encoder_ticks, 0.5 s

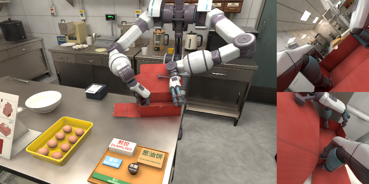R joints 71 32 -59 79 82 -79 -51, 708 -113 821, -13 -17 -98, 1 99 -17, 0, tips 15 43 154, 31 55 150, 6 66 151. L joints 92 34 -110 113 3 -98 105, 696 114 871, 41 30 -86, -86 -19 -47, 88, tips 30 -7 154, 30 -116 155, 5 -115 155. Torso joints 504. Base. Camera 1638 207 1464, -82 -30 -49, -33 94 -2
2855,2408,1381,2944,2986,1145,1472,0,15,43,154,31,55,150,6,66,151,3100,2433,797,3329,2087,933,3245,88,30,-7,154,30,-116,155,5,-115,155,504,0,0,2048

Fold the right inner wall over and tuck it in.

2849,2400,1376,2919,2984,1150,1465,1,24,77,141,29,49,147,6,59,150,3076,2384,755,3303,1975,788,3288,82,22,-13,154,30,-109,155,6,-111,155,503,0,0,2048
